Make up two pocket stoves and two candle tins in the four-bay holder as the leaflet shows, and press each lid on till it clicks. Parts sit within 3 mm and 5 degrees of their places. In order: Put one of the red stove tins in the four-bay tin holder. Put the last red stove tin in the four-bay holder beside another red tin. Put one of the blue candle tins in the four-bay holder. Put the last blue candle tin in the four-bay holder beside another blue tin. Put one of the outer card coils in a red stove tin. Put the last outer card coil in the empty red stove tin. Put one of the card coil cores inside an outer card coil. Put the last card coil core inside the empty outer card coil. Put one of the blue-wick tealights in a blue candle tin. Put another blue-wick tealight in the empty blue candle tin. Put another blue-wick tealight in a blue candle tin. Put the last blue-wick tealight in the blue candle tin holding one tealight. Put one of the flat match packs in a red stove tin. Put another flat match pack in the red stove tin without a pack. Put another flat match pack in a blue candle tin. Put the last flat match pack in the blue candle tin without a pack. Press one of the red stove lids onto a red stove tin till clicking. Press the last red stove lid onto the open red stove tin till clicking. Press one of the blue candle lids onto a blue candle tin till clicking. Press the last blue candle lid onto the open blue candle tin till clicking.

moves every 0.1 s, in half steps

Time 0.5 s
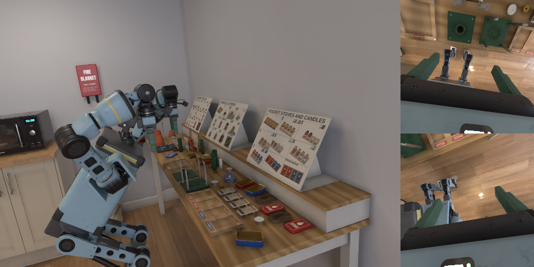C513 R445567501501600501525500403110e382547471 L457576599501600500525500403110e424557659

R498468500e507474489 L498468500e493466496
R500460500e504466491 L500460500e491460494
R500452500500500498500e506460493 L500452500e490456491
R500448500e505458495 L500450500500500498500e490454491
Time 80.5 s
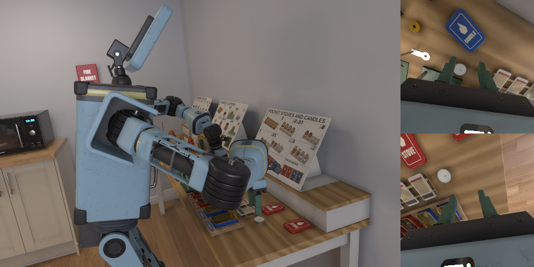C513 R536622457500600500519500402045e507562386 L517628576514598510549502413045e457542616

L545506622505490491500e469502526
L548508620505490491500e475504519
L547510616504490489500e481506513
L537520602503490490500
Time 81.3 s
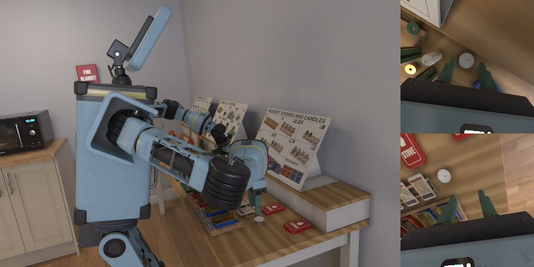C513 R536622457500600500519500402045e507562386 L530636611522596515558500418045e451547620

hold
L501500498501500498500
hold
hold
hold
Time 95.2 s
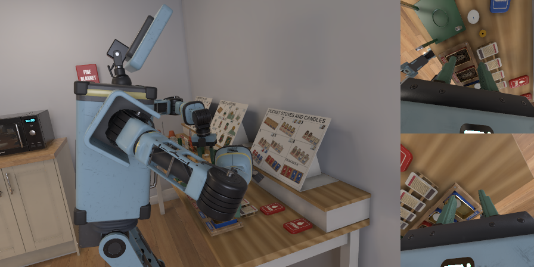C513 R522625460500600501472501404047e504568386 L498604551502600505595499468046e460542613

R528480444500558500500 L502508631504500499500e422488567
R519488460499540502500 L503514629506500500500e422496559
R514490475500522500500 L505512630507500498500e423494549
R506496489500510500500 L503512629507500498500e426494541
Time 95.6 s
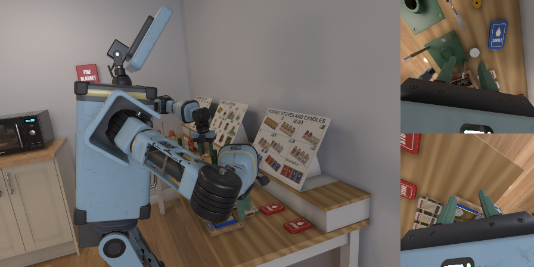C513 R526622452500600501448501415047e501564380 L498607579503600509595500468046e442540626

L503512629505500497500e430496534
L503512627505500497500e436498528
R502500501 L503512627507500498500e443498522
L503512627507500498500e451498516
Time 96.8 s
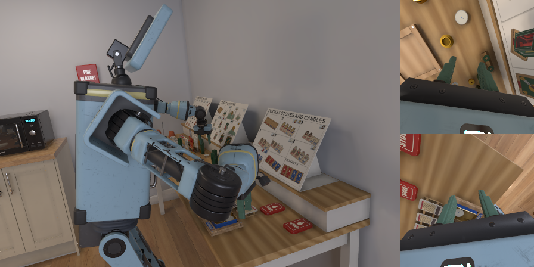C513 R527622452500600501447501415047e501563379 L498615663507598520595500468046e421541634

L505518623507500498500e537516489
L505524602508500496500
L504538579
L506546561505500497500
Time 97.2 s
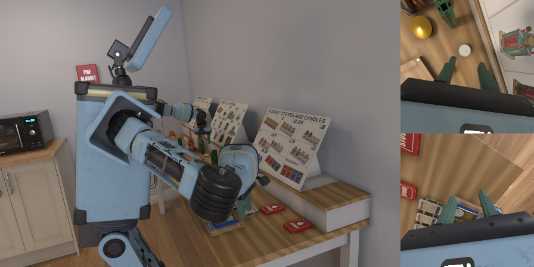C513 R527622452500600501447501415047e501563379 L498621684508597524595500468046e430546631

L505564535505500497500
L505576512
L504562499503500499500
L503538497
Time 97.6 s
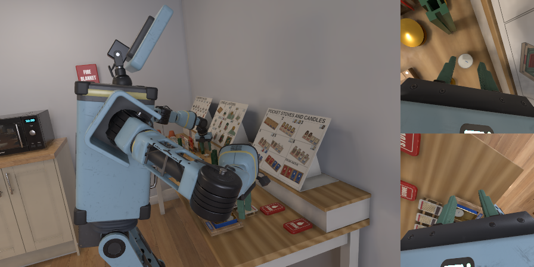C513 R527622452500600501447500415047e501564379 L499634687509596526595500468046e438555625

L501516498
hold
L500500500
hold
L501502498
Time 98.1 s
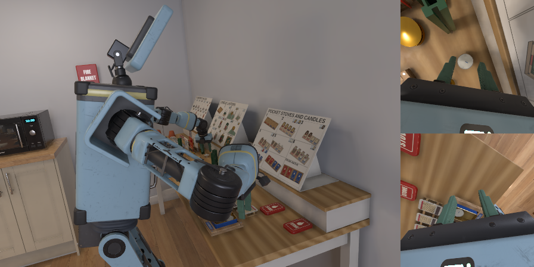C513 R527622452500600501447501415047e501563379 L499636687509596526595500468046e439556625

L499510497
L496518499
L496520499
L499520497
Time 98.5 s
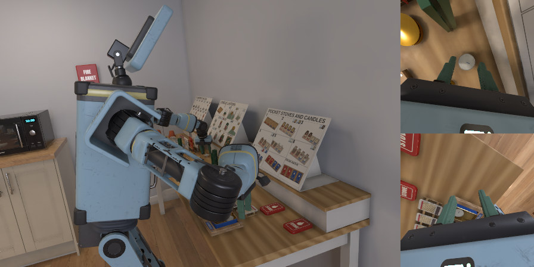C513 R527622452500600501447500415047e501563379 L498639686509596526595500468046e440558624

L501520498
L500518500502500501500
L500512500
L502506501
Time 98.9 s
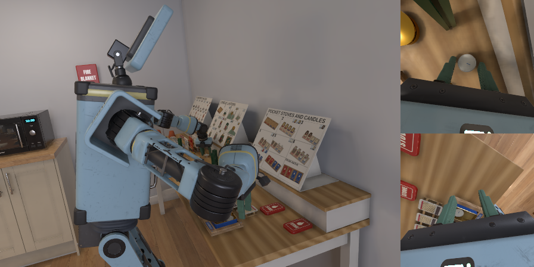C513 R527622452500600501447500415047e501563379 L498642686509596527595500468046e441560622

hold
hold
L498500499500500500487
hold
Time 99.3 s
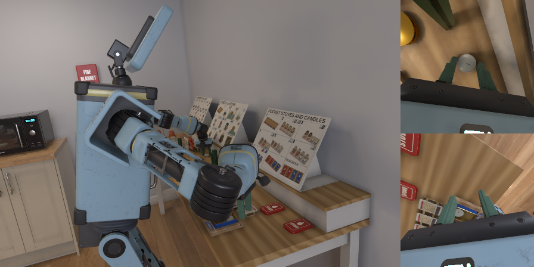C513 R527622452500600501447501415047e501563379 L498643686509596527595500468037e442561622

L500500500
hold
hold
L500500500500500500496
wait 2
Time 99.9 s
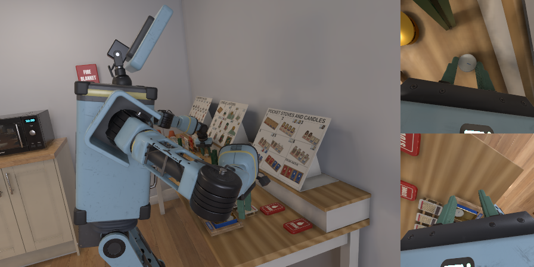C513 R527622452500600501447501415047e501563379 L498643686509596527595500468036e442561622

L500480500
L500456500500500500505
L500420500498502499500e462442534
L499392497497506501500
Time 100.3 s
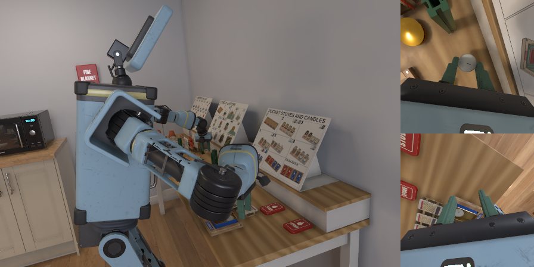C513 R527622452500600501447501415047e501563379 L498630686509596526594500467036e436554627

L499378485497508501500
L499388464497510501500
L497418436499512502500
L497450411499510502500
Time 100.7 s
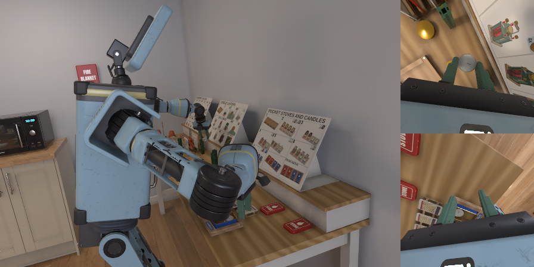C513 R527622452500600501447501415047e501563379 L498610679510596525592501461036e424541633

L497474390497510501500e454478513
L500484376498510499500e463482509
L497494367497512501500e475490505
L495496364497512501500e489496503
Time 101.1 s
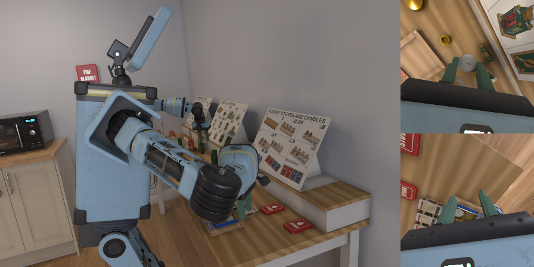C513 R526622452500600501447500415047e501563379 L498606654512596524589501454036e415538635

L497494365497512501500e500496500
L495498364497512501500e511500497
R500498500 L499494365498512499500e523500495
L497498365497512501500e536500493
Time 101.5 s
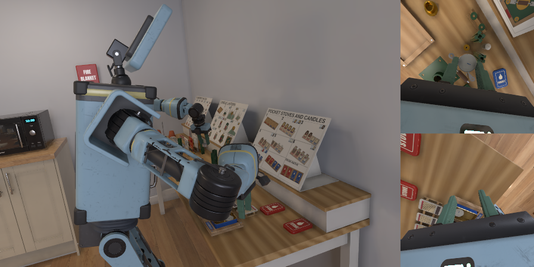C513 R527622452500600501447501415047e501563379 L498605625515596523584500446036e417537635

L495498364499512502500
L497494367499512502500
L497494367499512502500
L497496367498512499500e576502472
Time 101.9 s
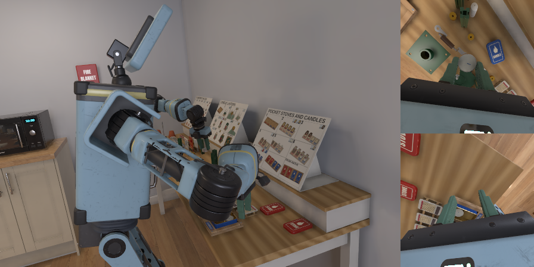C513 R526622452500600501447500415047e501563379 L497604596515597521579501439036e429538632

L497496367498512499500e585500464
L497494367500512500500e592502454
L497494367500512500500e596506443
L498494367500512500500e595506432
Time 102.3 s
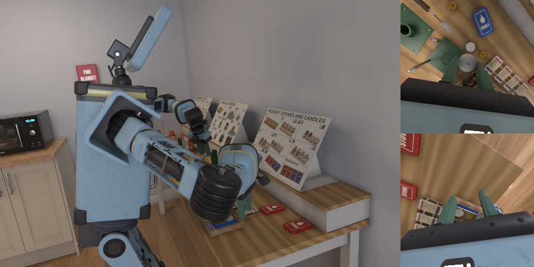C513 R526622452500600501447500415047e501563379 L497602563518596519573500431036e448538622

L496496368499512502500e595508421
L496494368498512499500e591508412
L498496367498512499500e586508402
L498494367500512500500e577508390
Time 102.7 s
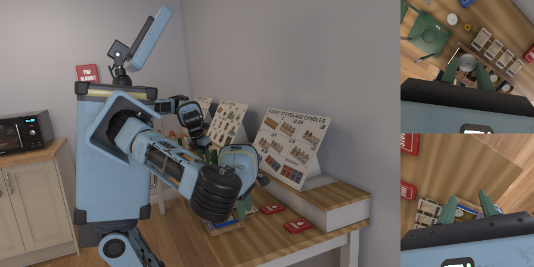C513 R526623452500600500447500415047e501564379 L497602538519597517567500426036e469540604

L497494367500512500500e567506383
L496498368500512500500e557508382
L497510371500512500500e545514380
L497526373499512497500e532522380
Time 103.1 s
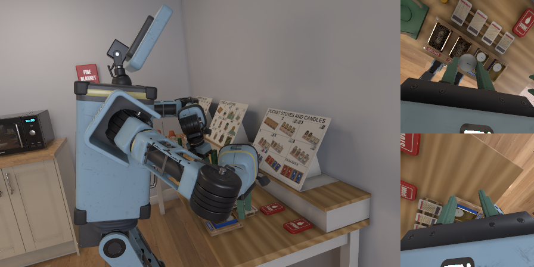C513 R526622452500600501447500415047e501563379 L497602509520596516561501420036e482542578

L497558398499512497500e517534402
L499596437498512499500e503552438
L501610471498512499500e495558469
L500604494499510497500e492554487
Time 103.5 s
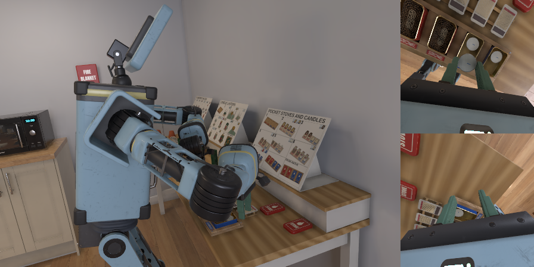C513 R526622452500600501447500415047e501563379 L496622493523596514553500415036e484552562

L499580502501506498500
L501552503500504500500
L500530500
hold
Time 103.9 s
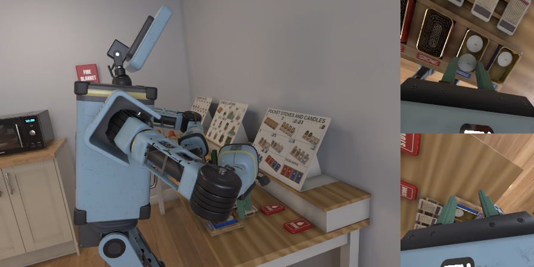C513 R526622452500600501447501415047e501563379 L496632493523596514551500414036e483558561

hold
hold
hold
L502504501500498500500
L504508501500496500500
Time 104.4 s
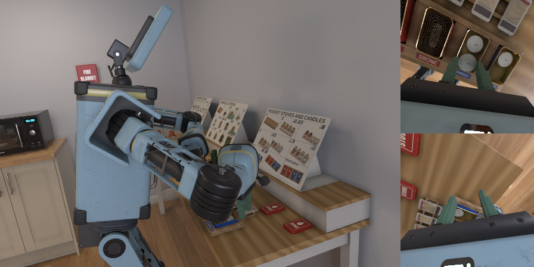C513 R526622452500600501447500415047e501563379 L497632493523596514551500414036e482559561

L503510499500496500500
L503510499
L500514500
L500518500
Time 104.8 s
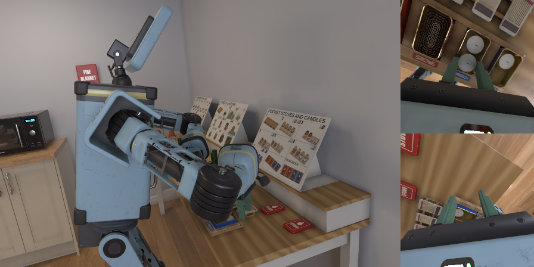C513 R526622452500600501447500415047e501563379 L497635493523596514552500415036e482560560

L500516500
L500508500500500500510
hold
hold
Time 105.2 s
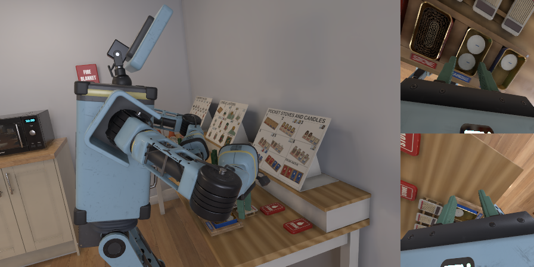C513 R526622452500600501447501415047e501563379 L497637493523596514552500415046e482562560

hold
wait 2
L500484506502506501500
L496468518503516503521
L492454546506536508500e508450549
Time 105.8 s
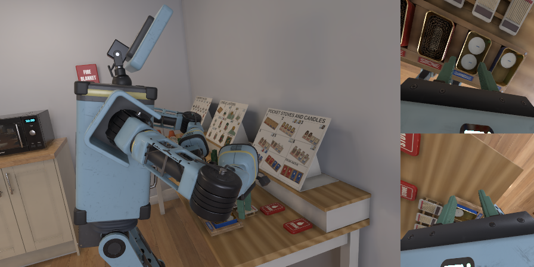C513 R526622452500600501447501415047e501563379 L496632496523596514545502411055e482559562

L486448575510558514500e505432577
L482450595512570516500e495428595
L480456603511574518500e482432601
L479458605510576516500e471430604
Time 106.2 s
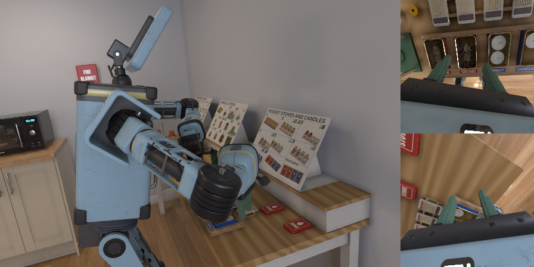C513 R526622452500600501447501415047e501563379 L492622516518598511494512401067e481545581

L479458605510576516500e461432603
L479460605508576515500e449434599
L480460603508576515500
L479460605506576514500
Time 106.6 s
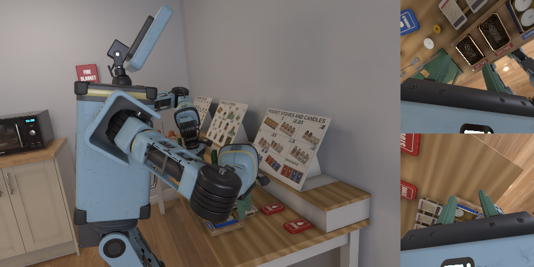C513 R526622452500600501447501415047e501563379 L488613538513599508440514421067e470530602

L480460603504576514500
L481462599505574512500
L482464595503572509500e407460569
L483464591503570509500
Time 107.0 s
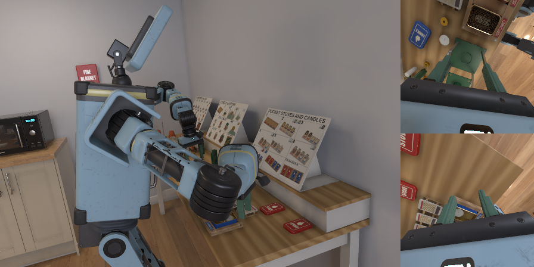C513 R526622452500600501447501415047e501563379 L483605560508600504407509464067e450521620

L484464589501568509500
L483468591501568509500
L483470591499568508500
L485478587499564508500
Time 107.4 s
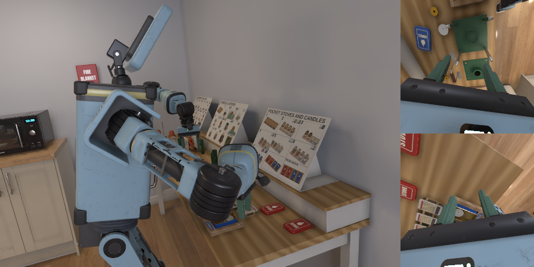C513 R526622452500600501447501415047e501563379 L480598577504600502400504507067e428519630

L487498574498560506500
L491516554499550504500
L495524528501534503500e486524506
L499522508501518503500
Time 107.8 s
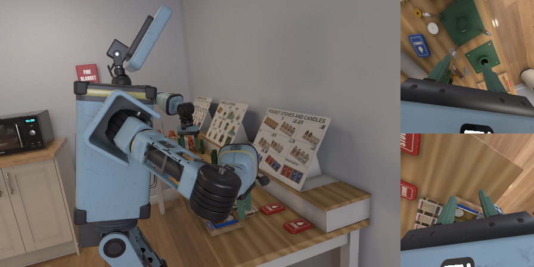C513 R526622452500600501447501415047e501563379 L477601589500600500410500543067e418523634

L501514498500508500500
hold
L498500499
hold
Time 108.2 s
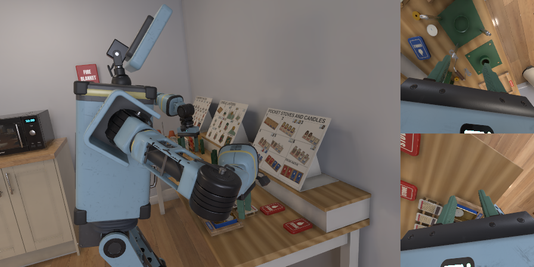C513 R526622452500600501447500415047e501563379 L477602589501600500411501545067e418525634

hold
B500504500
B500512500
B500520500
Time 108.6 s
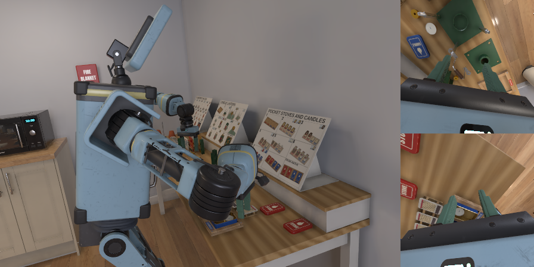C513 R526623453500600501447501415047e500563381 L477602590500600500411500545067e417525636

B500526500
B499531500
B499533500
L500500500 B500533500
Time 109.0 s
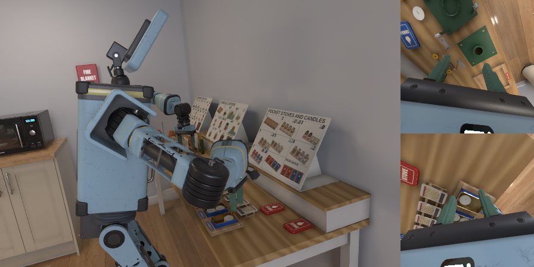C513 R521622466500600501447501415047e496563393 L472602603501600500411500545067e413525648

B500531500
B500527500
B500522500
B500515500
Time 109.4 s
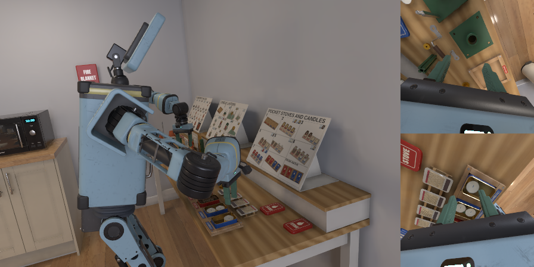C513 R517622479500600500447500415047e492563405 L468602615501600500411501545067e409525659

B500508500
hold
hold
hold
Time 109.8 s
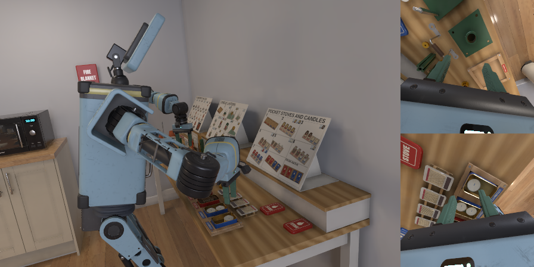C513 R517622479500600501447501415047e491563406 L468602616501600500411500545067e408525661

hold
hold
R498502518
R496504539
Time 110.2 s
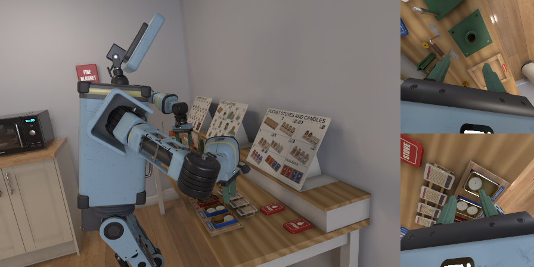C513 R517622481500600501447501415047e492564407 L468602616501600500411501545067e408525661

R492506571501500503500
R489508599503500505500
R488510616503500505500
R487512620503500503500
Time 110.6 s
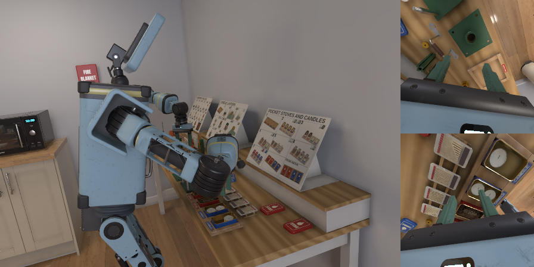C513 R514625503497600502447500415047e499572424 L468602616500600500411500545067e408525661

R485512619503500503500e533530607
R487510620503500503500e528522610
R487510620503500503500e519520611
R487510620503500505500e508516612
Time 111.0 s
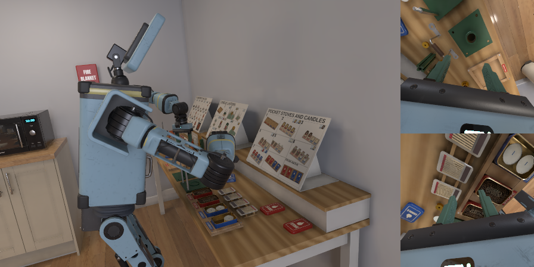C513 R511627529493600504447500415047e504578448 L468602616501600500411500545067e408525661

R487512620503500505500e502512612
R487510620503500503500e496506612
R485514619503500503500e490504610
R488514616505500504500e485498606
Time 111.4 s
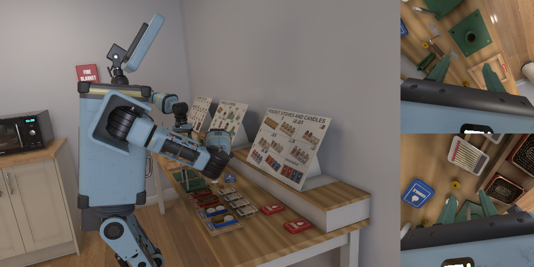C513 R507630555490599505447499415047e503580473 L468602616500600500411500545067e408524661

R489522599e478496594
R491524579504500501500e477496577
R494524551
R499522523
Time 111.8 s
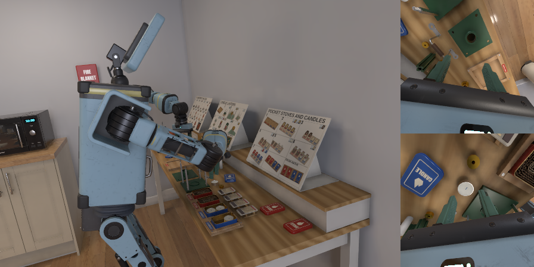C513 R505634569488599507447499415047e498579490 L468602616500600500411500545067e408524661

R502514507
hold
hold
hold
R501516498
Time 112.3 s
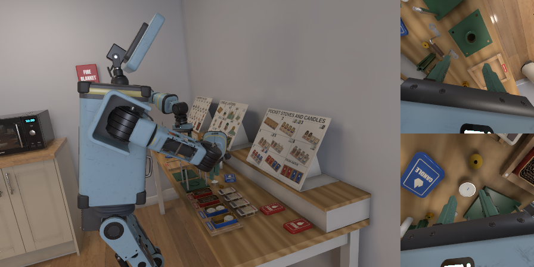C513 R505636570489599507447500415047e498579490 L468602616501600500411501545067e408524661

R501530496499500502500
R499530497
R500522500
R500514500
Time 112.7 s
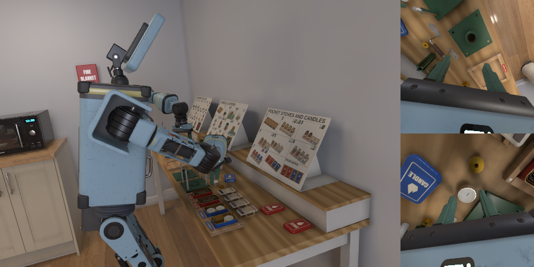C513 R505642570488599507447499415047e496581491 L468602616501600500411500545067e408524661

hold
R500502500
R500502500502500501487
hold
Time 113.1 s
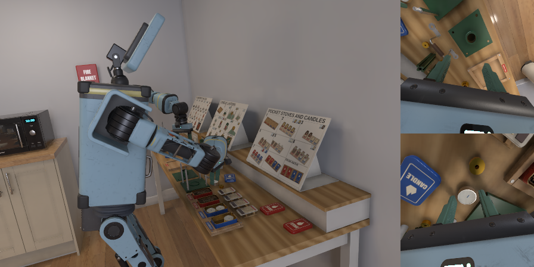C513 R505643570488599507447500415047e496582491 L468602616501600500411501545067e408524661

R500500500500500500500
hold
hold
hold
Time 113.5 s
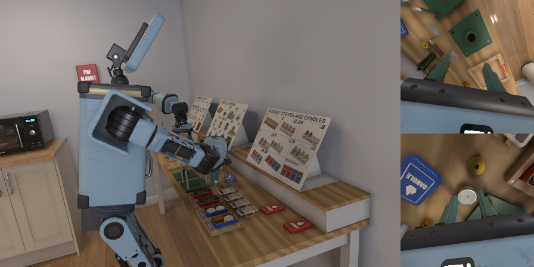C513 R505643570488599507447500415037e496582491 L468602616501600500411501545067e408524661

hold
hold
R500500500500500500496
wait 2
R501482498
R502460494500500500505
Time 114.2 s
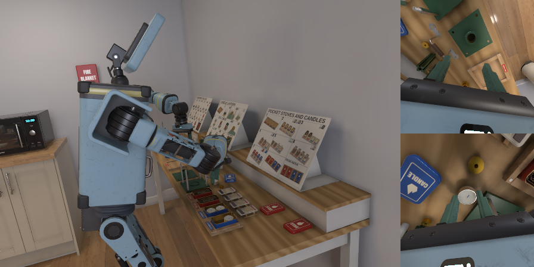C513 R505641570488599507447500415037e496582490 L468602616500600500411500545067e408525661

R501438471
R498430441500498500500
R498450407e532496407
R497478386499496502500e523502388
